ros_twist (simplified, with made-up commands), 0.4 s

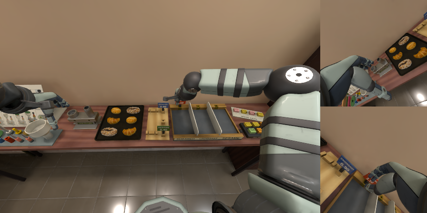R 576 -219 134, 12 1 -99, 95 -28 11, 16, tips 13 25 105, 20 54 105, 5 53 106, -8 33 55. L 457 251 280, 0 1 -100, -100 0 0, 81, tips 13 10 103, 18 -89 104, 3 -89 105, -11 -90 102. Base. Camera 133 -18 582, 68 -16 -71, -23 -97 0

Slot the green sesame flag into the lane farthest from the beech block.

right_twist: {linear: {x: -0.182, y: 0.168, z: -0.007}, angular: {x: 0.01, y: 0.18, z: 0.08}}
right_gripper: {position: 0.016}
right_thumb: {thumb_x: 0.000, thumb_y: 0.000, thumb_z: 0.000}
right_index: {index_x: 0.000, index_y: 0.000, index_z: 0.000}
right_middle: {middle_x: 0.000, middle_y: 0.000, middle_z: 0.000}
right_ring: {ring_x: 0.000, ring_y: 0.000, ring_z: 0.000}
left_twist: {linear: {x: 0.000, y: 0.001, z: 0.000}, angular: {x: 0.00, y: 0.00, z: 0.00}}
left_gripper: {position: 0.081}
left_thumb: {thumb_x: 0.000, thumb_y: 0.000, thumb_z: 0.000}
left_index: {index_x: 0.000, index_y: 0.000, index_z: 0.000}
left_middle: {middle_x: 0.000, middle_y: 0.000, middle_z: 0.000}
left_ring: {ring_x: 0.000, ring_y: 0.000, ring_z: 0.000}
cmd_vel: {linear: {x: 0.000, y: 0.000}, angular: {z: 0.000}}
